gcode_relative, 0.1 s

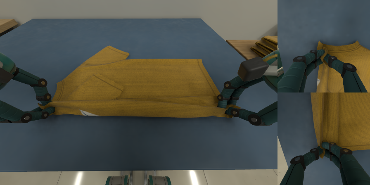R 278 -214 30, 8 1 -100, 100 0 8, 0, tips 0 -9 145, 12 3 147, -12 4 146. L 278 221 31, 8 1 -100, 100 1 8, 0, tips 0 7 145, 12 -5 146, -12 -6 146. Base. Head 0 55. Camera 180 0 227, 57 0 -82, 0 -100 0

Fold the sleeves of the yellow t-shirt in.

T1 G91 G1 X-3.2 Y0.1 Z0.1 A0.0 B0.8 C0.1 S0.0
T2 G91 G1 X-3.7 Y-0.1 Z-0.5 A0.0 B1.1 C0.0 S0.0
